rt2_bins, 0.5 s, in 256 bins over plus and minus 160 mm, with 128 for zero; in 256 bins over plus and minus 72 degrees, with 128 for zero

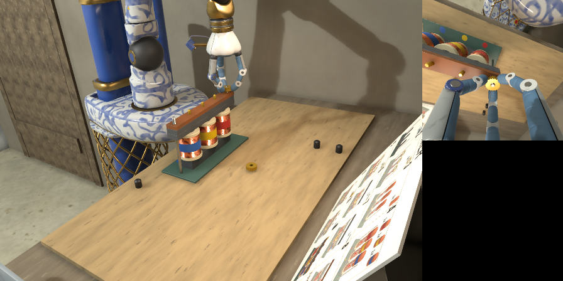R 385 25 174, 1 0 -100, 1 100 0, 22, tips 0 -18 146, 17 9 146, -16 10 146. Base. Camera 1045 -655 498, -66 60 -46, 70 71 -9

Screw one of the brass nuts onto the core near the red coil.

0 128 128 129 128 128 24 243 128 128 128 128 128 128 128 128 128 128 128 128
